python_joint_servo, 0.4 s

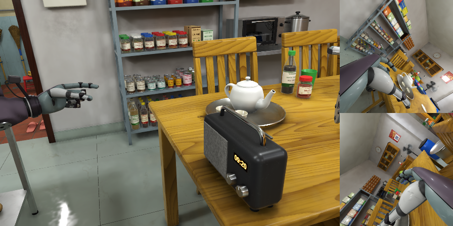R joints 21 -7 15 122 -19 -30 92, 634 -313 350, 77 63 9, 63 -78 0, 114, tips 15 -24 137, 21 109 141, 4 109 141, -13 110 136, -28 111 118. L joints 5 4 -35 110 98 60 -45, 567 347 212, 55 -83 -3, -83 -55 -4, 59, tips 15 9 141, 15 -94 141, 7 -35 80, -9 -32 70, -22 -31 63. Torso joints 291. Camera 38 -234 438, 80 47 -38, 48 -87 -5
right.servo_j([0.363, -0.121, 0.258, 2.129, -0.325, -0.530, 1.598])
right.gripper.move(0.114)
right.move_thumb(0.015, -0.024, 0.137)
right.move_index(0.021, 0.109, 0.141)
right.move_middle(0.004, 0.109, 0.141)
right.move_ring(-0.013, 0.110, 0.136)
right.move_little(-0.028, 0.111, 0.118)
left.servo_j([0.091, 0.063, -0.614, 1.921, 1.712, 1.039, -0.781])
left.gripper.move(0.059)
left.move_thumb(0.015, 0.009, 0.141)
left.move_index(0.015, -0.094, 0.141)
left.move_middle(0.007, -0.035, 0.080)
left.move_ring(-0.009, -0.032, 0.070)
left.move_little(-0.022, -0.031, 0.063)
torso.move(0.291)

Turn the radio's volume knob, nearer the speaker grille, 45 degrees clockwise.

left.servo_j([-0.026, -0.092, -0.476, 2.010, 1.332, 0.772, -0.329])
left.gripper.move(0.040)
left.move_thumb(0.015, -0.003, 0.139)
left.move_index(0.015, -0.074, 0.141)
